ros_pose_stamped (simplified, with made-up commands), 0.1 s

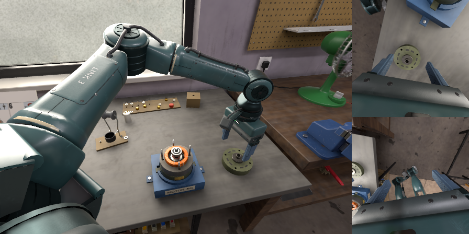R 351 -261 233, 1 0 -100, -37 -93 0, 110. L 486 78 96, -1 0 -100, 54 84 -1, 87. Base. Camera 102 48 473, 66 44 -61, 55 -83 0
right_pose: {position: {x: 0.3509, y: -0.2610, z: 0.2332}, orientation: {x: -0.982, y: 0.190, z: -0.003, w: 0.000}}
right_gripper: {position: 0.1100}
left_pose: {position: {x: 0.4859, y: 0.0782, z: 0.0965}, orientation: {x: -0.280, y: -0.960, z: 0.002, w: 0.003}}
left_gripper: {position: 0.0866}
base: {forward: 0.0000, left: 0.0000, turn_left: 0.000}

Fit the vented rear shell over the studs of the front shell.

right_pose: {position: {x: 0.3510, y: -0.2610, z: 0.2330}, orientation: {x: -0.982, y: 0.190, z: -0.003, w: 0.001}}
left_pose: {position: {x: 0.5052, y: 0.0599, z: 0.0695}, orientation: {x: -0.317, y: -0.948, z: 0.002, w: -0.003}}
left_gripper: {position: 0.1096}
base: {forward: 0.0001, left: 0.0000, turn_left: 0.000}
